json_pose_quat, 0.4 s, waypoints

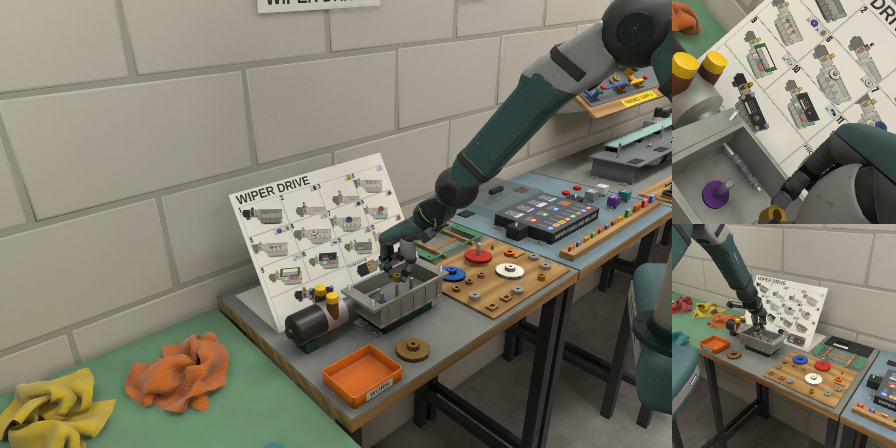R 197 598 950, 0 -1 -100, 25 97 -1, 2, tips 15 36 124, 16 62 125, 7 44 63. Base. Camera -648 315 1472, 82 40 -41, 43 -90 -4
{"arm": {"position": [0.197, 0.598, 0.950], "rotation": [0.001, -0.126, -0.992, 0.005], "gripper": 0.002, "thumb": [0.015, 0.036, 0.124], "index": [0.016, 0.062, 0.125], "middle": [0.007, 0.044, 0.063]}, "base": [0.000, 0.000, 0.000]}

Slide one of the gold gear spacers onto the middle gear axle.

{"arm": {"position": [0.197, 0.599, 0.948], "rotation": [0.001, -0.126, -0.992, 0.000], "gripper": 0.000, "thumb": [0.016, 0.047, 0.120], "index": [0.018, 0.051, 0.121], "middle": [0.007, 0.045, 0.063]}, "base": [0.000, 0.000, -0.001]}
